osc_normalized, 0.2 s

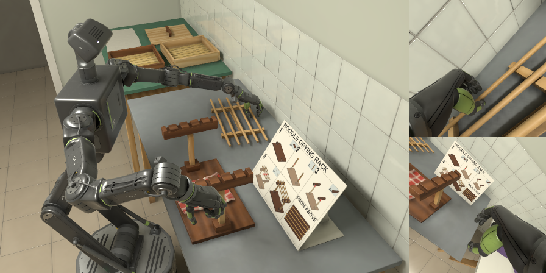R 500 -519 331, -1 -1 -100, 86 52 -1, 50, tips 15 14 124, 23 79 125, 6 79 125, -10 40 66, -21 39 59. L 659 483 30, 17 4 -98, -98 -11 -18, 22, tips 15 -28 124, 21 -65 126, 4 -65 125, -13 -66 122, -28 -68 109. Base. Camera 598 -1285 1166, -9 81 -59, 100 9 -3

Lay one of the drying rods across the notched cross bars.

[0.000, 0.000, 0.000, 0.000, 0.000, 0.000, -0.05, 0.000, 0.000, 0.000, 0.000, 0.000, 0.000, 0.000, 0.000, 0.000, 0.000, 0.000, 0.000, 0.000, 0.000, 0.000, -0.002, 0.003, -0.034, 0.000, 0.000, 0.000, 0.53, 0.000, 0.000, 0.000, 0.000, 0.000, 0.000, 0.000, 0.000, 0.000, 0.000, 0.000, 0.000, 0.000, 0.000, 0.000, 0.000, 0.000, 0.000]
